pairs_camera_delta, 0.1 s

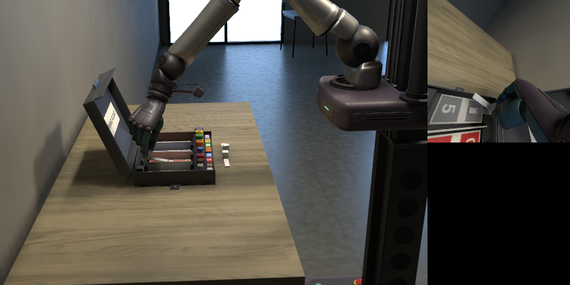R -178 22 1521, -15 90 42, -40 33 -86, 5, tips 15 32 124, 16 60 125, 7 45 63, -10 42 56, -22 42 51. Base. Camera 671, -1 -93 -37

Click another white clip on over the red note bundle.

position x=-22 y=-11 z=+64 rotation rx=-0.4 ry=-19.1 rz=-8.3 grip=-5 thumb thumb_x=+2 thumb_y=+16 thumb_z=-6 index index_x=+3 index_y=-16 index_z=-6 middle middle_x=+0 middle_y=+0 middle_z=+0 ring ring_x=+0 ring_y=+0 ring_z=+0 little little_x=+0 little_y=+0 little_z=+0 | base forward=+0 left=+0 turn_left=+0.0
